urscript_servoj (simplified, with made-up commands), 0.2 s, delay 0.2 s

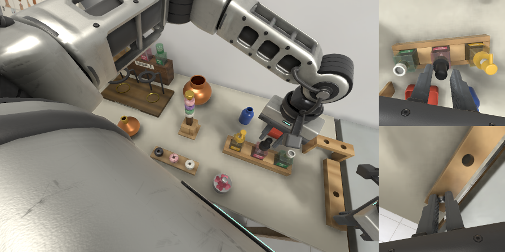R joints 61 65 -87 117 -112 75 -4, 349 -265 35, 0 0 -100, 86 -51 0, 11. L joints 95 11 -107 96 -87 73 -100, 391 -14 122, 0 0 -100, 8 100 0, 28. Torso joints 392. Base. Head 37 57. Camera 96 42 501, 43 33 -84, 60 -80 0
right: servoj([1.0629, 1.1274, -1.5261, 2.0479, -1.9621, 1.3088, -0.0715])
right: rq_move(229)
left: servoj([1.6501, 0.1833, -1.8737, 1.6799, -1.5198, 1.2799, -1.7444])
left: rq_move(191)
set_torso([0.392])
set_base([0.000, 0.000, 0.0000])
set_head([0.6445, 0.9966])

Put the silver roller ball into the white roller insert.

right: servoj([1.0609, 1.1261, -1.5272, 2.0456, -1.9645, 1.3066, -0.0714])
right: rq_move(236)
left: servoj([1.6740, 0.1877, -1.8510, 1.6861, -1.4949, 1.3047, -1.7486])
set_base([0.000, 0.000, 0.0002])
